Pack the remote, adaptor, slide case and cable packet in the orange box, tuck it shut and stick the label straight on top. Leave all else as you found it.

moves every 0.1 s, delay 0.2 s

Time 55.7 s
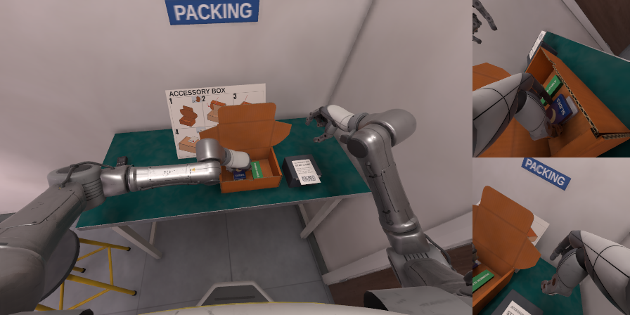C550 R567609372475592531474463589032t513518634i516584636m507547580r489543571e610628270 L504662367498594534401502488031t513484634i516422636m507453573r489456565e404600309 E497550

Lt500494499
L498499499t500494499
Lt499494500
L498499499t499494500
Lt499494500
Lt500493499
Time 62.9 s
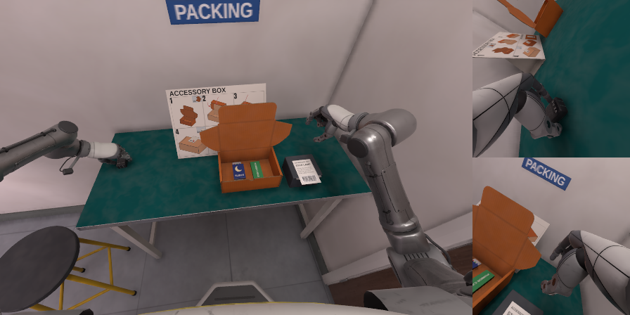C550 R567609372475592531474463589032t513518634i516584636m507547580r489543571e610628270 L372664380493594534404503473032t513483634i516416635m507453581r489457572e362576283 E497550

Lt501492500i500508500
Lt502490500i500510500
Lt500498500i500501500m500500499r500500499
Lt500496499i500504499m500500497r500500497
Lt500496499m500500496
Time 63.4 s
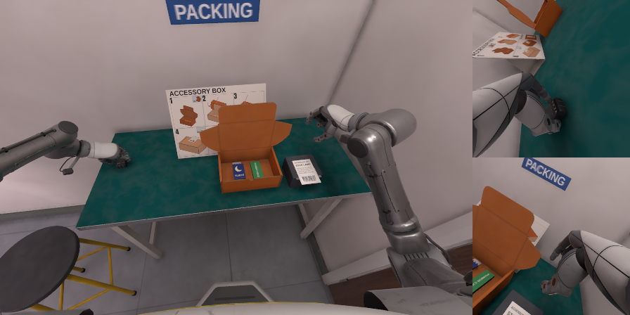C550 R567609372475592531474463589032t513518634i516584636m507547580r489543571e610628270 L372664380493594534404503473021t514475635i516424636m507453581r489457572e362576283 E497550

Lt500495499i500506499r500500497
Lt500495499m500500497r500500497
Lt500495499m500500497r500500497
Lt500495499m500500497r500499498
Lt500495499r500499498
hold
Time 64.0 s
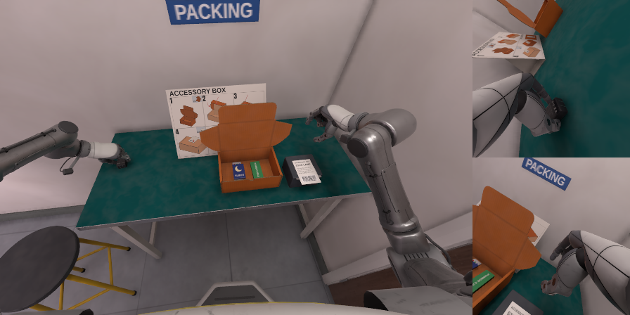C550 R567609372475592531474463589032t513518634i516584636m507547580r489543571e610628270 L372664380493594534404503473020t514475634i516424635m507453575r489457567e362576283 E497550

L501494499
L501490499
L500485499
L501482499
L501478499
L501477499t500496499m500500499e497486499
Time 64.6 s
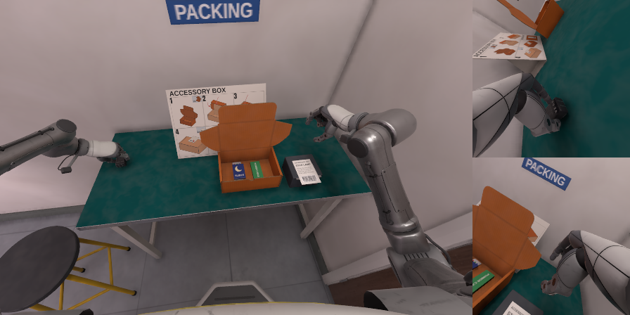C550 R567609372475592531474463589032t513518634i516584636m507547580r489543571e610628270 L372661380493594534404503473020t514475634i516424635m507453573r489456565e361574282 E497550

L500484499t499496499e499490501
L501493499t499495499
Lt499495499
Lt499495499
L503497498t499495499
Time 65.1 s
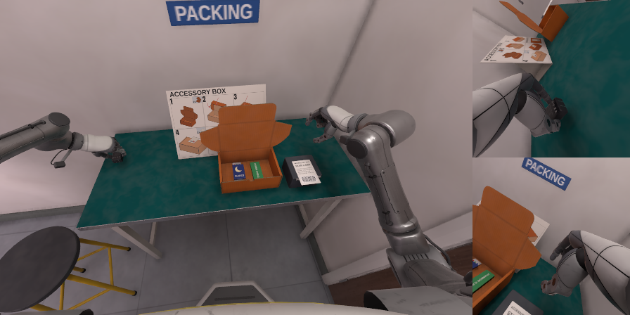C550 R567610372475592531474463589032t513518634i516584636m507547580r489543571e610628270 L372654380493594534404503473020t514475634i516424635m507453572r489456565e359569281 E497550

L513493494t499495499
L525488490500501500500t499495499
L537483486t499495499
L546479484501501500500t499495499e492477492
L550478482501502500500t499495499e494475495
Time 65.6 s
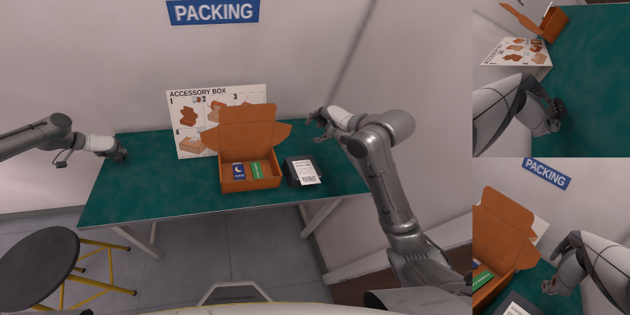C550 R567610372475592531474463589032t513518634i516584636m507547580r489543571e610628270 L377652378493594534404503473020t514475634i516424635m507453572r489456565e357567278 E497550

L551478482500502500500t499495499
L551480483t499495499
L551481483500502499500t499495499i501504499
L552483484500502499500t499495499
L552485486t499495499
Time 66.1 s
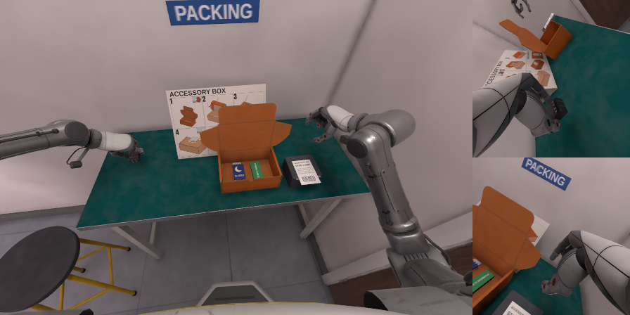C550 R567610372475592531474463589032t513518634i516584636m507547580r489543571e610628270 L401642371493593535403502475020t514475634i516424635m507453572r489456565e354555275 E497550

L553488488500502499500t499495500
L552491489t499495500
L551493491t499495500
L551494492500501500500t499495499
L551497493500502500500t499495499
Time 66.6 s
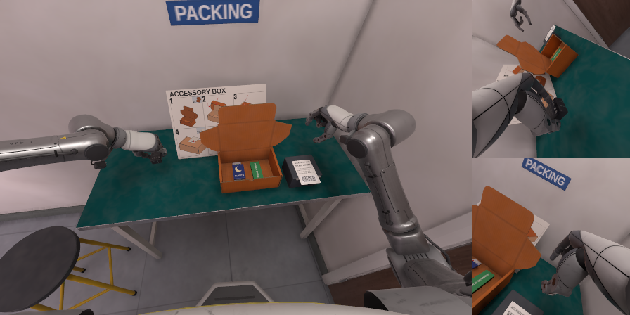C550 R567610372475592531474463589032t513518634i516584636m507547580r489543571e610628270 L427635364495594535402503479020t514475634i516424635m507453572r489456565e356554279 E497550

L552498494t499495499e517524523
L552499495501502499500t499495499e520523525
L551500496t499495499
L551502497500502500500t499495499
L551504498500502500500t499495499
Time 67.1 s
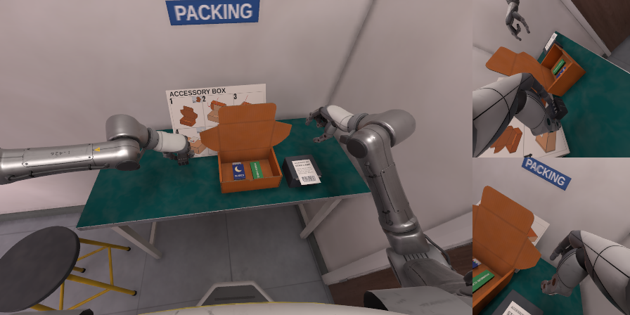C550 R567610372475592531474463589032t513518634i516584636m507547580r489543571e610628270 L456633361496594535402503481020t514475634i516424635m507453572r489456565e365568292 E497550

L549505500t499495499i501505500
L546507501501501499500t499496499
L544509502t499496499
L543511503501502500500t498495499
L542513504t499495499i500504499
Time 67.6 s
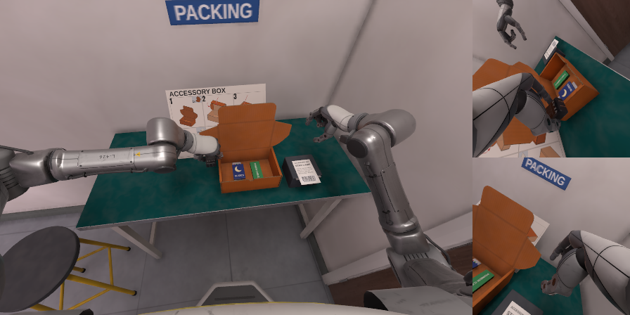C550 R567610372475592531474463589032t513518634i516584636m507547580r489543571e610628270 L478636361497594535401503483020t514475634i517424635m507453572r489456565e378578302 E497550

L541514505t499495499
L539516506500501499500t499495499
L539516507500502499500t499495499
L538517507t499495499
L538517507501501500500t499495499
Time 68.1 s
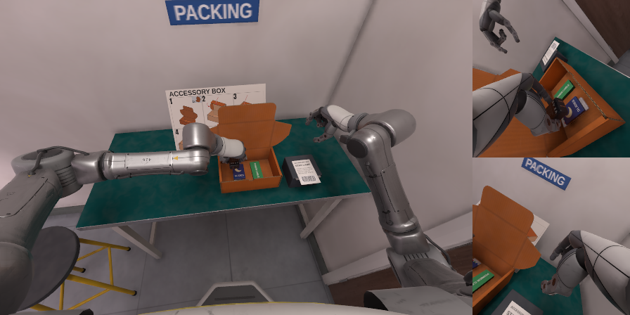C550 R567610372475592531474463589032t513518634i516584636m507547580r489543571e610628270 L500643365497594535401503485020t514475634i517424635m507453572r489456565e396589311 E497550

L536516506501501500500t499495499
L533516506t499495499
L522518504t499495499
L510519501t499495499
L501517499t499495499
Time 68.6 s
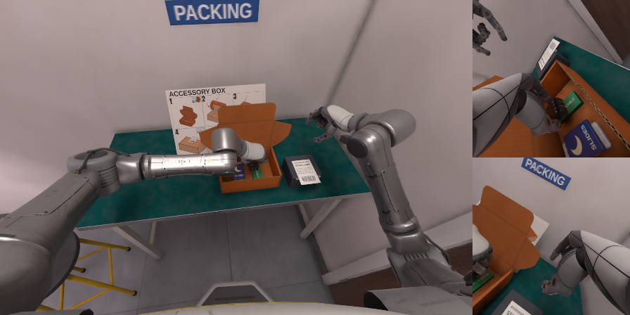C550 R567610372475592531474463589032t513518634i516584636m507547580r489543571e609628270 L521653369498594535401502488020t514475634i516424635m507453572r489456565e417597316 E497550

L498512499t499495499
Lt499495499
L499501499t499496499
L499500499500501500500t499496499
Lt499495499
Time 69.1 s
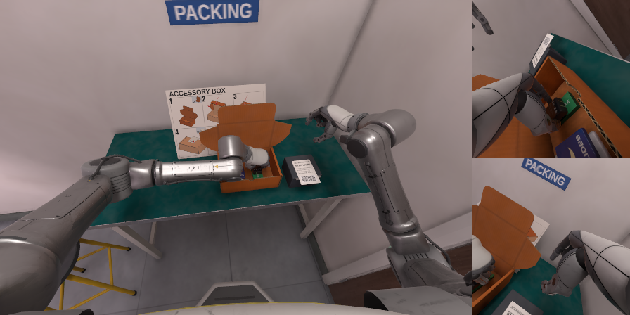C550 R567610372475592531474463589032t513518634i516584636m507547580r489543571e610628270 L522660369498594535401503488020t514475634i516424635m507453572r489456565e419600314 E497550

Lt499495499
L499499499t499495499
Lt499495499
R495498499501498500500t501503500i500496499 Lt499498500i500502500
R489497501503493500500t501504500i500494499 Lt500501500i500501500
R481495502506488499500i500495500 Li500499500
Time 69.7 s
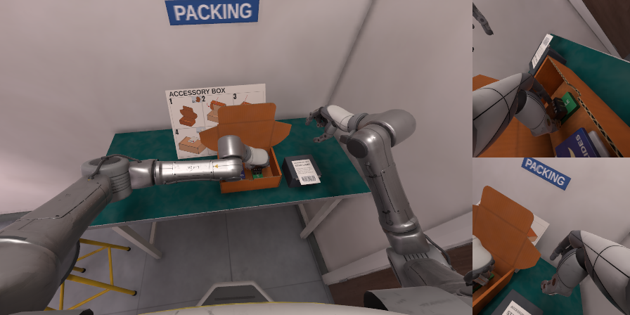C550 R567610372475592531474463589032t513518634i516584636m507547580r489543571e609628270 L522660369498594535401503488020t514475634i516424635m507453572r489456565e419600315 E497550

R475494503508485498500t501504500i500497500 L499498499t500501500
R471493504509483499500t500499500i500501500 L499493499t500501500i500499500
R470492504509481499500t500504499i500495499m500500499r500500499 L499482499500499500500i500498500
R473493504509481499500t500500501i500499500m500499500r500500501 L497472500500497498500t499503500i500496500
R476493503509481499500t500501500m500499500r500500501e503490514 L495466500499492496500i500497500m500500501r500500501
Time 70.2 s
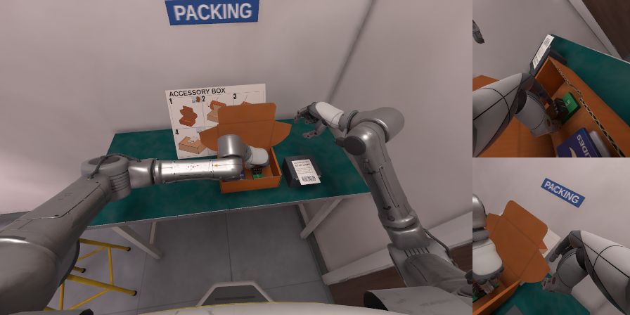C550 R554607374468588535451453573024t514522634i517578635m507547580r489543571e611625274 L522657369498594535401503488023t514477634i516422635m507453572r489456565e418599315 E497550

R478493503509481499500t500505500i500496500m500500499r500500499 L492463500499488494500i500498500m500500504r500501503
R481494504509482499500t500502500i499500500m500501500r500500499 L490459500498485492500i500499500m500500506r500501505
R485494504509482499500 L489457500498483492500t500501500m500500505r500501505e489501496
R488495504509481499500t500498500i500502500m500500501r500500501 L488457501498482492500m500500503r500500503e491500497
R492494505508481498500 L489458500498482491500t501496500i500504500m500500502r500500502
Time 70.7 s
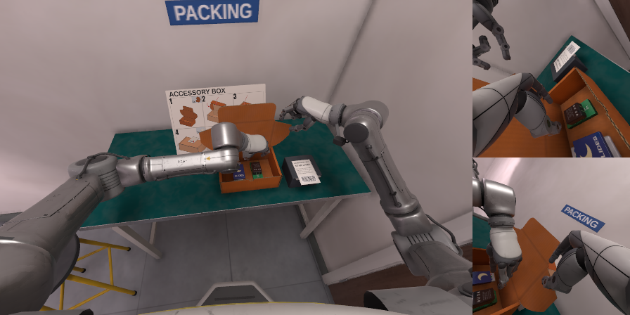C550 R543604377459583537430445545020t514526634i516576635m507547580r489543571e614620280 L519638370501595533406513467027t514480634i516419635m507453578r489457569e413598314 E497550

R496495506508481498500 L489459500498482491500t501495500i500505500
R501494506509481499500 L489460500498482492500t501495500i500505500
R505494506509482499500 L489461499498482492500t501496500i500505500
R508494506509482498500 L489462498498482492500t501496500i500505500
R509494507508481498500 L489463498499482492500t501496500
